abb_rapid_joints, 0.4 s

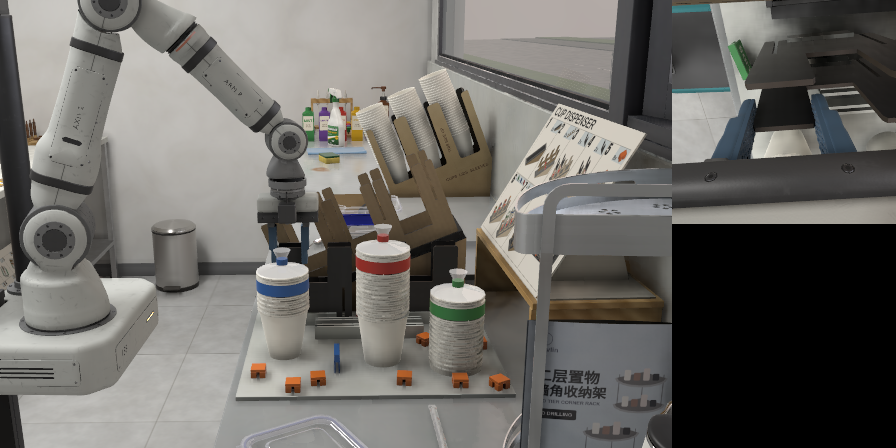R joints -16 12 124 0 44 -77, 449 110 145, 0 0 -100, 100 5 0, 45. Torso joints 556. Camera 602 -1214 573, -5 96 -26, 100 5 -1
MoveAbsJ [-15.7,12.2,124.2,0.3,43.6,-77.4], vmax, fine, tool0;
g_MoveTo 45.1;
Set_torso [556.2];

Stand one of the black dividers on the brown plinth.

MoveAbsJ [-15.6,7.3,121.5,0.2,50.3,-73.1], vmax, fine, tool0;
g_MoveTo 35.2;
